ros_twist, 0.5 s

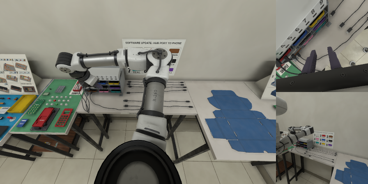R 678 239 185, 33 -20 -92, -57 -82 -3, 30. Base. Head 0 49. Camera 248 0 618, 66 0 -75, 0 -100 0

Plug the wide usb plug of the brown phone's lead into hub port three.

twist: {linear: {x: -0.059, y: -0.260, z: -0.084}, angular: {x: 0.05, y: 0.05, z: -1.05}}
gripper: {position: 0.030}
cmd_vel: {linear: {x: 0.000, y: 0.000}, angular: {z: 0.000}}
head: {pan: 0.00, tilt: 0.00}
